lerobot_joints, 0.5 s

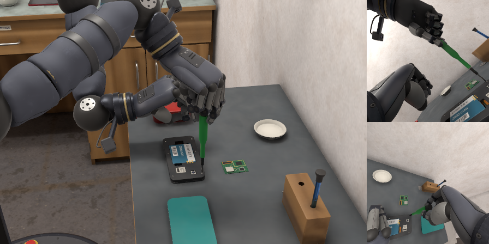R joints 24 29 -50 112 0 -92 68, 493 -151 1022, 3 -4 -100, 95 -32 4, 2, tips 16 35 124, 17 59 125, 6 45 63, -10 43 56, -22 42 50. L joints 21 -2 -86 60 -75 -90 107, 485 -37 959, 84 25 -49, -51 3 -86, 0, tips 21 -44 80, 18 -48 125, 6 -43 74, -10 -40 67, -22 -39 60. Torso joints 921. Base. Camera 509 -868 1489, -6 83 -56, 100 7 -1
{"right_j1.pos": 23.8, "right_j2.pos": 28.7, "right_j3.pos": -49.7, "right_j4.pos": 112.4, "right_j5.pos": -0.4, "right_j6.pos": -92.0, "right_j7.pos": 68.2, "right_grip.pos": 2, "right_thumb_x.pos": 16.3, "right_thumb_y.pos": 34.9, "right_thumb_z.pos": 123.9, "right_index_x.pos": 16.7, "right_index_y.pos": 58.7, "right_index_z.pos": 124.9, "right_middle_x.pos": 6.4, "right_middle_y.pos": 45.1, "right_middle_z.pos": 63.0, "right_ring_x.pos": -10.3, "right_ring_y.pos": 43.0, "right_ring_z.pos": 55.8, "right_little_x.pos": -22.1, "right_little_y.pos": 42.1, "right_little_z.pos": 50.4, "left_j1.pos": 21.2, "left_j2.pos": -1.7, "left_j3.pos": -86.3, "left_j4.pos": 59.8, "left_j5.pos": -74.8, "left_j6.pos": -89.5, "left_j7.pos": 106.7, "left_grip.pos": 0, "left_thumb_x.pos": 20.9, "left_thumb_y.pos": -44.3, "left_thumb_z.pos": 80.4, "left_index_x.pos": 17.6, "left_index_y.pos": -47.9, "left_index_z.pos": 124.6, "left_middle_x.pos": 6.0, "left_middle_y.pos": -43.4, "left_middle_z.pos": 74.3, "left_ring_x.pos": -10.1, "left_ring_y.pos": -39.8, "left_ring_z.pos": 66.6, "left_little_x.pos": -22.3, "left_little_y.pos": -38.7, "left_little_z.pos": 59.9, "t1.pos": 920.6, "forward.pos": 0.0, "left.pos": 0.0, "turn_left.pos": 0.0}

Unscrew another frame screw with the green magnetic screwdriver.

{"right_j1.pos": 26.7, "right_j2.pos": 41.1, "right_j3.pos": -52.8, "right_j4.pos": 113.8, "right_j5.pos": 17.4, "right_j6.pos": -68.2, "right_j7.pos": 46.3, "right_grip.pos": 0, "right_thumb_x.pos": 18.3, "right_thumb_y.pos": 60.8, "right_thumb_z.pos": 112.9, "right_index_x.pos": 20.5, "right_index_y.pos": 33.2, "right_index_z.pos": 112.8, "right_middle_x.pos": 6.3, "right_middle_y.pos": 45.1, "right_middle_z.pos": 63.0, "right_ring_x.pos": -10.6, "right_ring_y.pos": 42.4, "right_ring_z.pos": 55.6, "right_little_x.pos": -21.7, "right_little_y.pos": 42.2, "right_little_z.pos": 50.4, "left_j1.pos": 21.3, "left_j2.pos": -1.7, "left_j3.pos": -86.2, "left_j4.pos": 59.9, "left_j5.pos": -74.7, "left_j6.pos": -89.4, "left_j7.pos": 106.7, "left_grip.pos": 0, "left_thumb_x.pos": 21.0, "left_thumb_y.pos": -44.0, "left_thumb_z.pos": 79.8, "left_index_x.pos": 17.2, "left_index_y.pos": -47.6, "left_index_z.pos": 124.3, "left_middle_x.pos": 6.0, "left_middle_y.pos": -43.2, "left_middle_z.pos": 74.8, "left_ring_x.pos": -10.1, "left_ring_y.pos": -39.9, "left_ring_z.pos": 66.5, "left_little_x.pos": -22.1, "left_little_y.pos": -38.9, "left_little_z.pos": 60.0, "t1.pos": 920.1, "forward.pos": 0.2, "left.pos": 0.0, "turn_left.pos": 0.0}
